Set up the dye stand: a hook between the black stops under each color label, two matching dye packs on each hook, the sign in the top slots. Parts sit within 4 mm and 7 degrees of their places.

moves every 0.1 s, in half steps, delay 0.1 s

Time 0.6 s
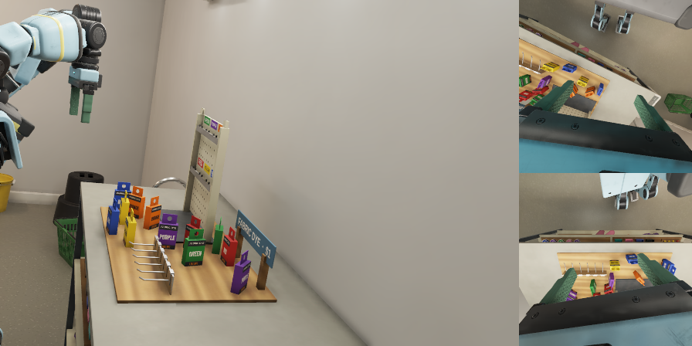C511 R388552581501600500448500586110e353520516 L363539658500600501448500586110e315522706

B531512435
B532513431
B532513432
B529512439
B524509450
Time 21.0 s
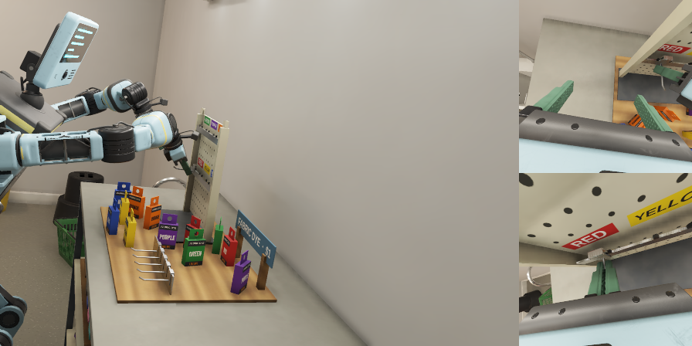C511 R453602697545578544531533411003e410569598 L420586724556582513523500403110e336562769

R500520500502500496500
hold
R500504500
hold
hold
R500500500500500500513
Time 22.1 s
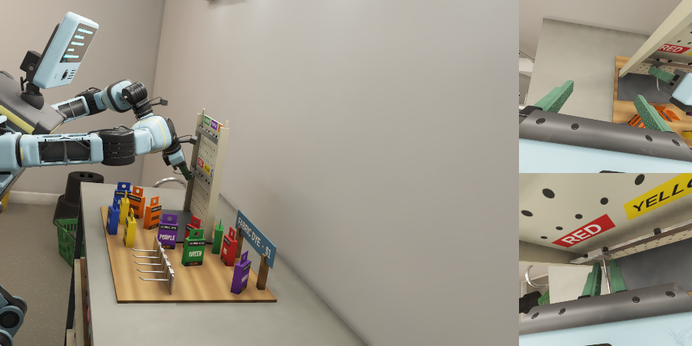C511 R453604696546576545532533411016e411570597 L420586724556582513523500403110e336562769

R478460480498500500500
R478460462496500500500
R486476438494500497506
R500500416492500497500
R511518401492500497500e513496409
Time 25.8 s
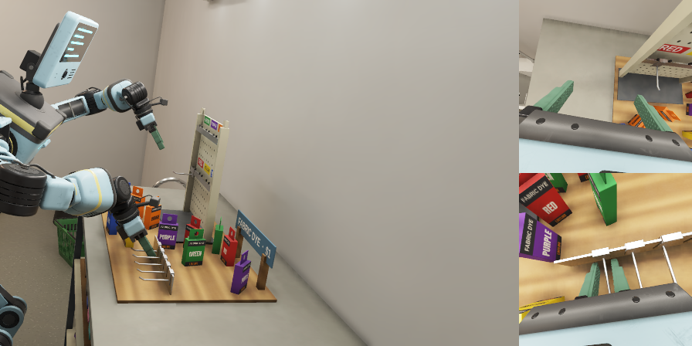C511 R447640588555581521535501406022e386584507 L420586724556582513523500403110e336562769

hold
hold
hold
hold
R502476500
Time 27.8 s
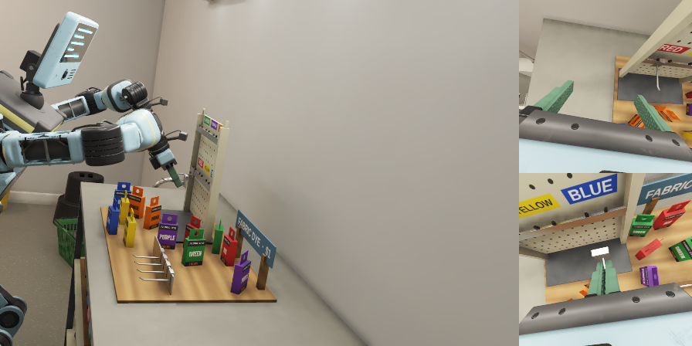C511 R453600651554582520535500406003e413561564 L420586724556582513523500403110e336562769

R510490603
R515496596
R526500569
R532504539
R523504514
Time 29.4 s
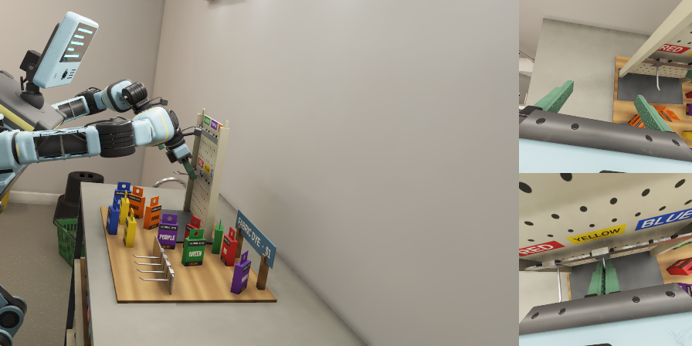C511 R461600673553582520534501406003e412563588 L420586724556582513523500403110e336562769

R504512502
R502518500
R502520500
R500520500502500498500
R500512500
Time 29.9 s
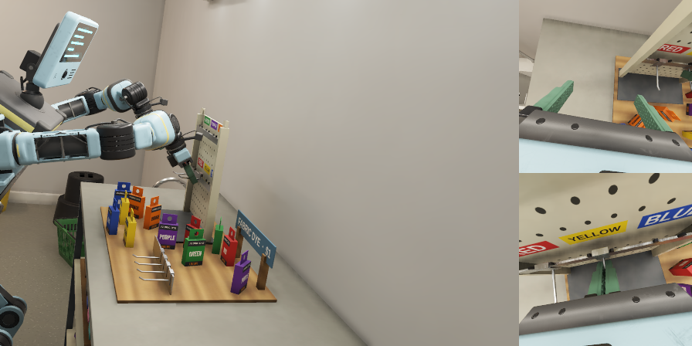C511 R461604673554582520534501406003e412565588 L420586724556582513523500403110e336562769

hold
hold
R500498500500500500513
hold
R500500500
hold
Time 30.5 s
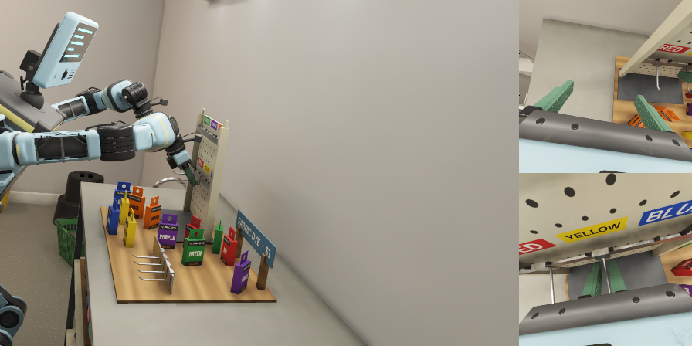C511 R462605673554582521534501406016e413565588 L420586724556582513523500403110e336562769

R498498500
R488480495
R479462488
R475460471
R476470452500500500506
R487492428e503484426
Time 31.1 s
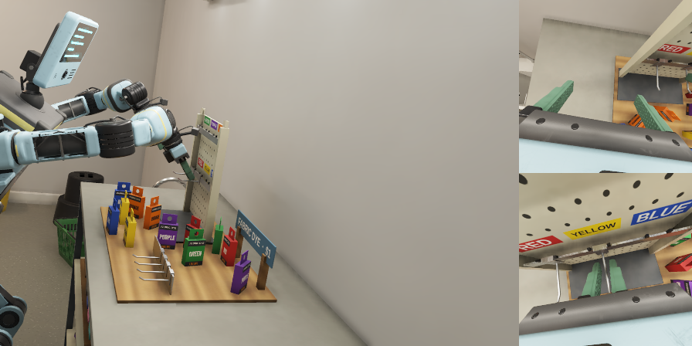C511 R457598669554582521534501406016e413561581 L420586724556582513523500403110e336562769

R497518409e505502408
R500528398e502514396
R500530396
R500530398
R500532400
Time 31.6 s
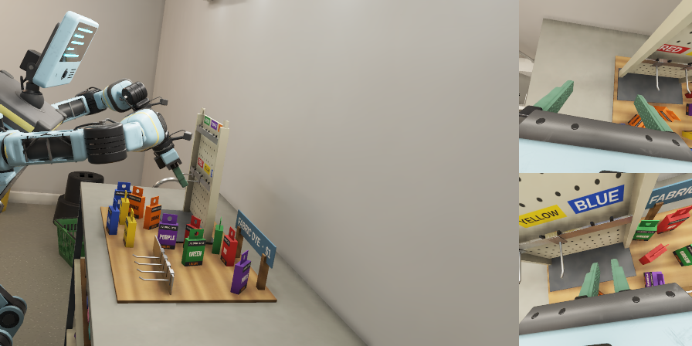C511 R456602643554581521534502406022e412564554 L420586724556582513523500403110e336562769

R498532399
R498532399e469522407
R498532399e462520410
R496532399e456520413
R495536401
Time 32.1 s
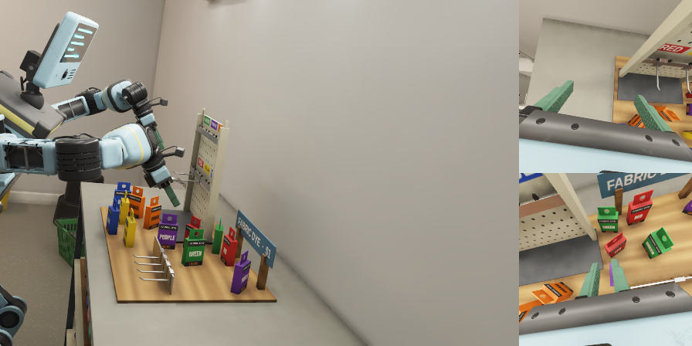C511 R455611615554581521534501406022e402570528 L420586724556582513523500403110e336562769

R493536401
R494538399500500500500
R493538401
R491538405
R492538413
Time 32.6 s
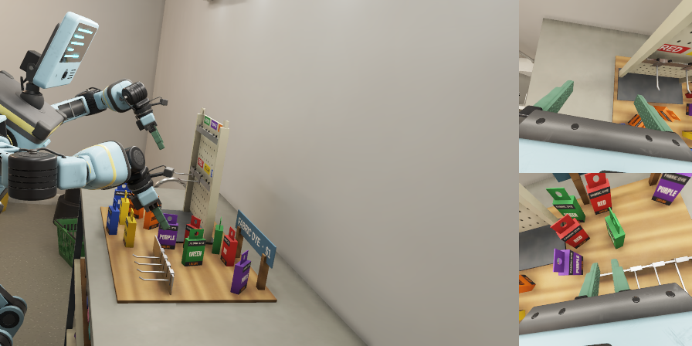C511 R453621588555581521534501406022e385579507 L420586724556582513523500403110e336562769

R494540437
R497538468e476504482
R499524488
hold
hold
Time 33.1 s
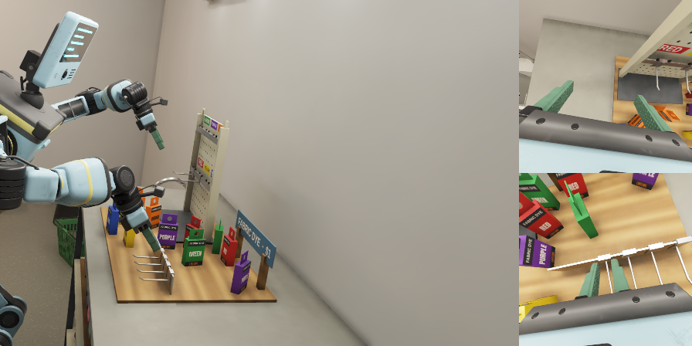C511 R451630576555581521534501406022e378581502 L420586724556582513523500403110e336562769

hold
hold
R500520502500498498500
R500542502
R500550500
R500542500
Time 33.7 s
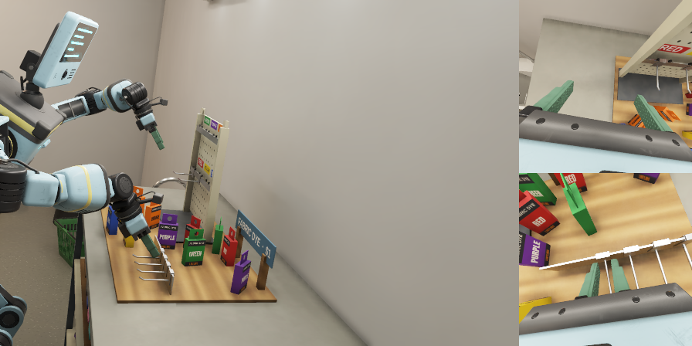C511 R451637576555581521535501406022e378583502 L420586724556582513523500403110e336562769

R500526500
hold
hold
R500498500500500500478
hold
hold
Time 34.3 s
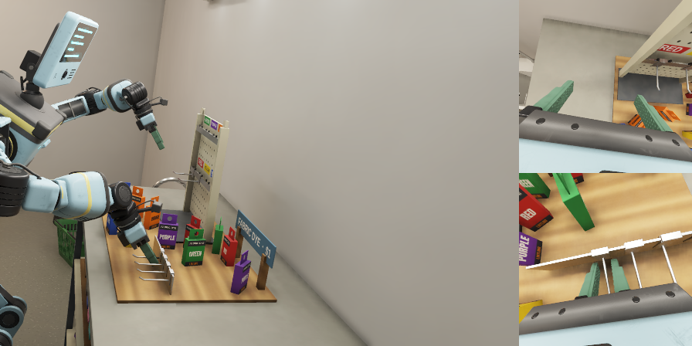C511 R451640576555581521535501406014e379584502 L420586724556582513523500403110e336562769

hold
hold
hold
R500476502
R501452506
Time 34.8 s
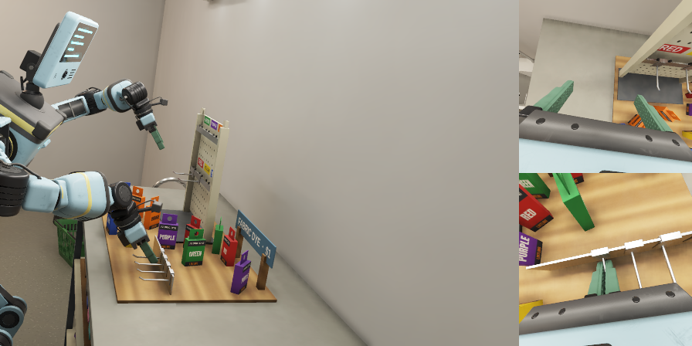C511 R451638577555581521534501406003e379583502 L420586724556582513523500403110e336562769

R505438531
R510436559
R520440586e565472554
R515454596498500500500e572468565 Le502504500
R513458596e569470573
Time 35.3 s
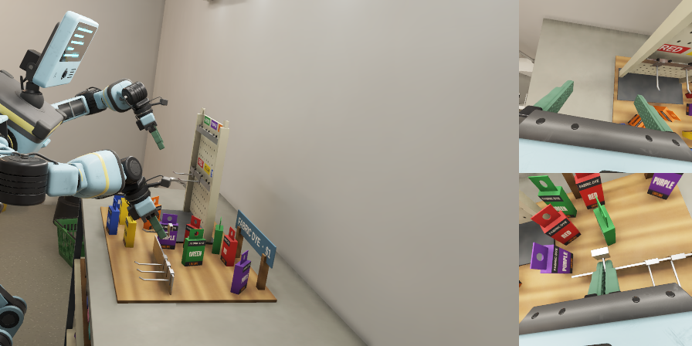C511 R454623593555581521535501406003e391577512 L420585724556582513523500403110e336562769

R513458596e563474576
R515456598e558472584
R515458598e552470587
R513458598
R513456598
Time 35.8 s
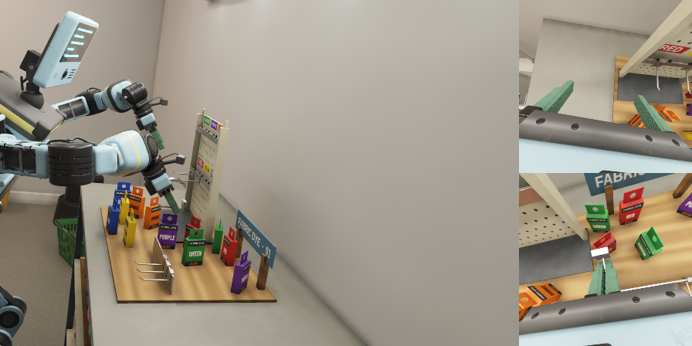C511 R458611620555581520535500406003e406569535 L420586724556582513523500403110e336562769

R513456598
R515458596500500500500
R517460594e517472592
R520464588
R528478565
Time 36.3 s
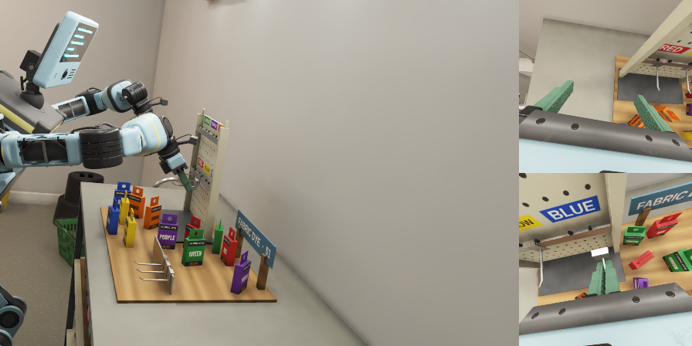C511 R463600646554582520535500406003e413563561 L420586724556582513523500403110e336562769

R535494535
R525500514
hold
hold
hold
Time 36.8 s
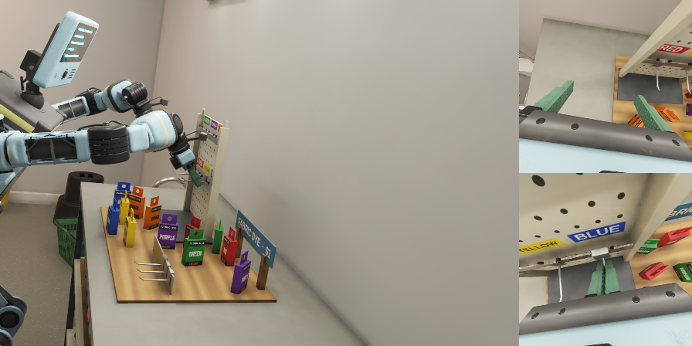C511 R467599650554581521535501406003e414563567 L420586724556582513523500403110e336562769

hold
hold
R506502501502500502500
R512502503504500504500
R512506503
R508508503500500502500
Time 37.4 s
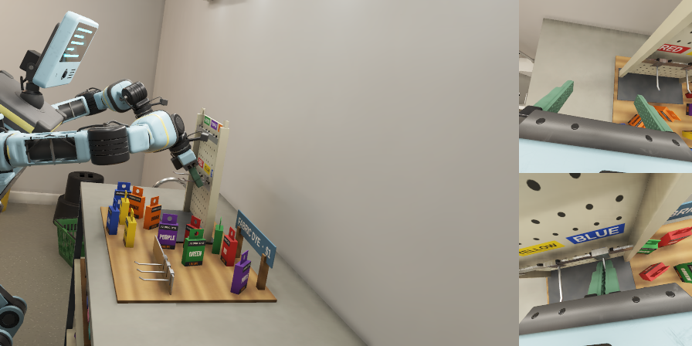C511 R469600651553582522535503406003e414564567 L420586724556582513523500403110e336562769

R504512502
R500516500
R500522500500500498500
R502520500502500496500
R500512500
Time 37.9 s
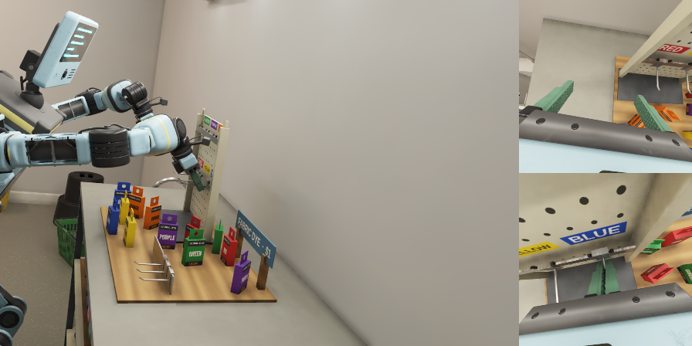C511 R470604651553582522535502406003e414566567 L420586724556582513523500403110e336562769

hold
hold
hold
R500500500500500500513
hold
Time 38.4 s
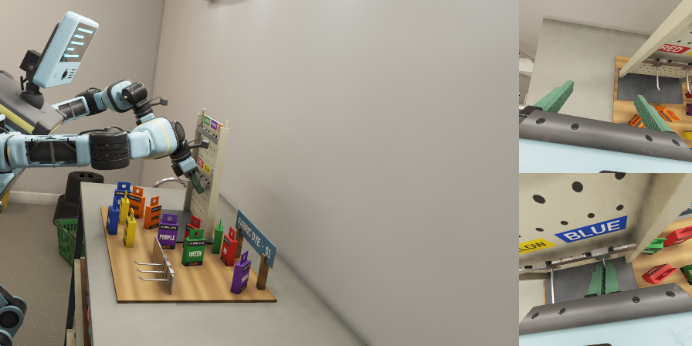C511 R470605651554581522535503406011e414567567 L420586724556582513523500403110e336562769

hold
hold
R494488497
R483468492
R474458479
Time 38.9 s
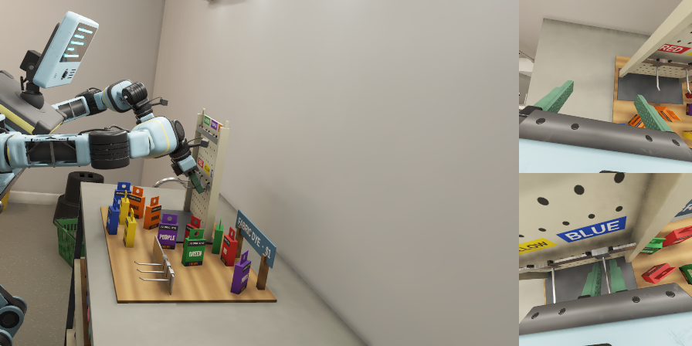C511 R468602650554581522535503406016e414565566 L420586724556582513523500403110e336562769

R472464461502500498500
R478486440504502498506
R486516416506502499500e483510406
R491534403508500497500e476522393
R492538397508500497500e468530390
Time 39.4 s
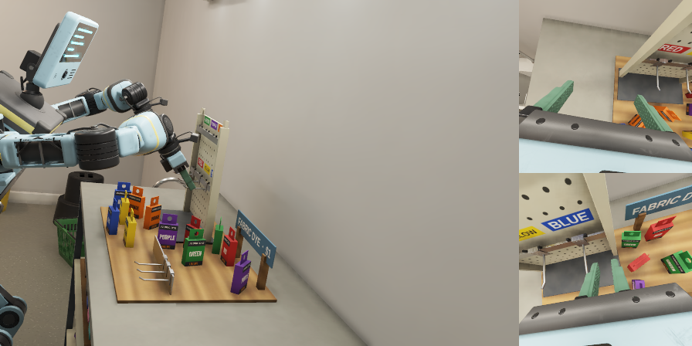C511 R463601632556579526534506406022e410566545 L420586724556582513523500403110e336563769

R492538399506500497500
R491538401506500497500
R492540399506500499500
R492536399506500497500
R490536399506500497500
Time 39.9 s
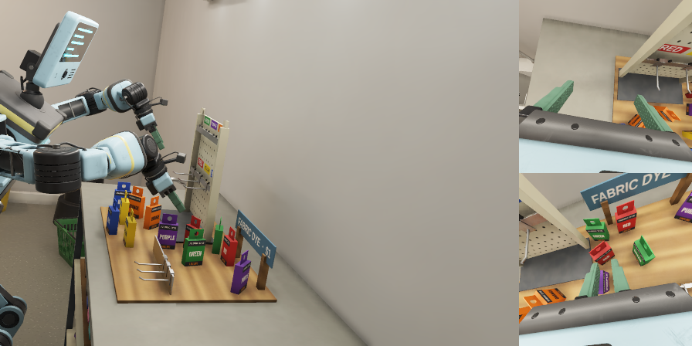C511 R460611604559575531534511407022e396576518 L420586724556582513523500403110e336562769

R490536399506500497500e423520420
R492538399506500497500
R491536401508500497500
R491538401508502499500
R491536401506502499500
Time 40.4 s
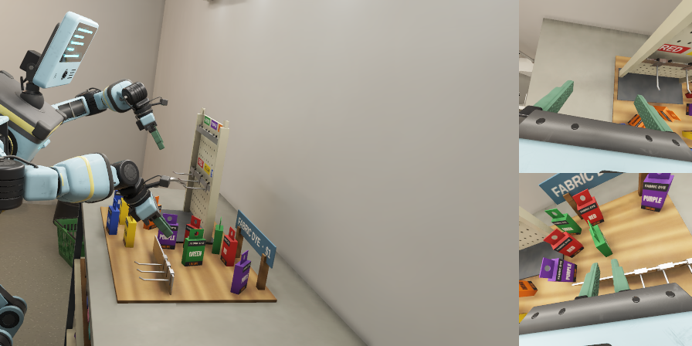C511 R457621577562570535534517407022e373582499 L420586724556582513523500403110e336562769

R494538419504500496500
R497538451
R498532476502500500500
hold
hold
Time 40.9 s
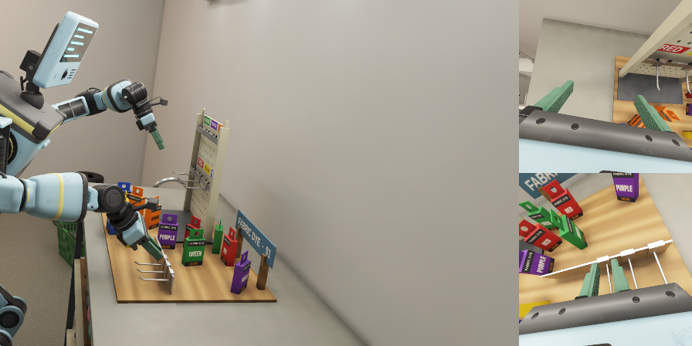C511 R456630564563569537534519408022e363584494 L420586724556582513523500403110e336562769

hold
hold
R500500500
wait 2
R501522506
R501542510500500498500
R499548510
